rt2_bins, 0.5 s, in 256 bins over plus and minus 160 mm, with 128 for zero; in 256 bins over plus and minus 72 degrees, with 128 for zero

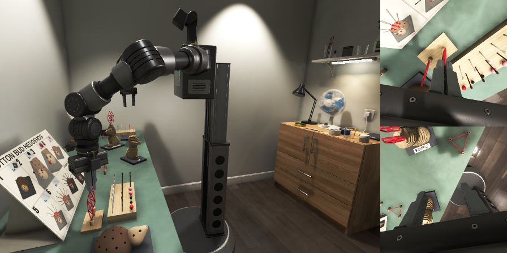R 440 -280 321, 0 0 -100, -77 -64 0, 59. L 502 506 123, 0 1 -100, -74 -67 -1, 2. Base. Camera 297 1176 480, -20 -96 -22, -98 20 2

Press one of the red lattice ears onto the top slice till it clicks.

0 128 128 128 128 128 128 118 118 80 171 128 128 128 255 128 128 128
